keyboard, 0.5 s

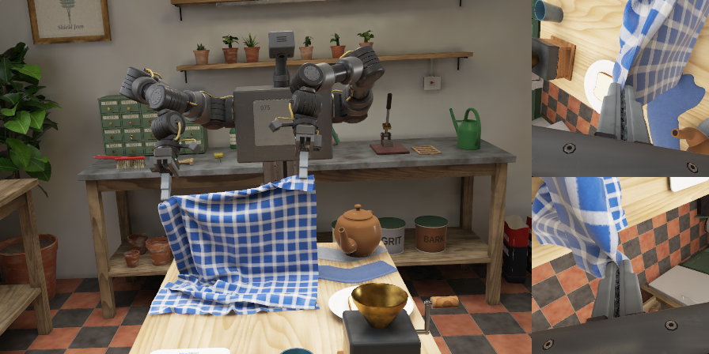R -286 392 1417, -1 82 -57, -2 -57 -82, 2. L 81 349 1410, -10 82 -57, -1 57 82, 2. Camera 1501, -1 24 97, 100 5 0

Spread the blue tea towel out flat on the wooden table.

R> f1 w13 i2 x2 L> d1 f2 w14 i2 x2
